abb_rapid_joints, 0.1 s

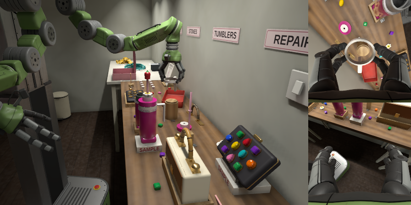R joints 85 -35 83 42 155 158 88, 259 -432 190, 57 50 -65, 64 -76 -2, 126, tips 18 -74 147, 18 74 147, -18 74 147, -18 -74 147. L joints -13 41 15 57 59 -147 54, 633 69 249, 0 0 -100, -95 32 -1, 62, tips 19 40 146, 18 -38 146, -18 -39 146, -18 41 147. Torso joints 825. Base. Camera 654 -986 513, -10 93 -35, 99 10 0
T_ROB_R: MoveAbsJ [84.6,-34.7,82.8,42.5,154.6,158.3,87.6], vmax, fine, tool0;
T_ROB_R: g_MoveTo 126.1;
T_ROB_R: Set_thumb [18.4,-73.8,146.7];
T_ROB_R: Set_index [18.4,73.6,146.7];
T_ROB_R: Set_middle [-18.4,73.6,146.7];
T_ROB_R: Set_ring [-18.4,-73.6,146.7];
T_ROB_L: MoveAbsJ [-13.0,40.6,14.9,57.0,59.1,-146.7,53.7], vmax, fine, tool0;
T_ROB_L: g_MoveTo 61.8;
T_ROB_L: Set_thumb [18.7,40.2,146.5];
T_ROB_L: Set_index [18.4,-37.6,146.4];
T_ROB_L: Set_middle [-18.4,-39.1,146.4];
T_ROB_L: Set_ring [-18.4,41.0,146.6];
Set_torso [825.3];
Set_base [0.0,0.0,0.0];

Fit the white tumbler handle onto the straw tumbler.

T_ROB_R: MoveAbsJ [84.7,-34.7,83.1,42.3,154.5,158.5,87.5], vmax, fine, tool0;
T_ROB_L: MoveAbsJ [-14.9,41.0,16.0,57.5,63.8,-152.6,36.4], vmax, fine, tool0;
T_ROB_L: g_MoveTo 47.3;
T_ROB_L: Set_thumb [18.4,32.3,145.7];
T_ROB_L: Set_index [18.4,-20.0,143.6];
T_ROB_L: Set_middle [-18.4,-20.5,143.1];
T_ROB_L: Set_ring [-18.4,19.3,143.0];
Set_base [0.1,0.0,0.0];
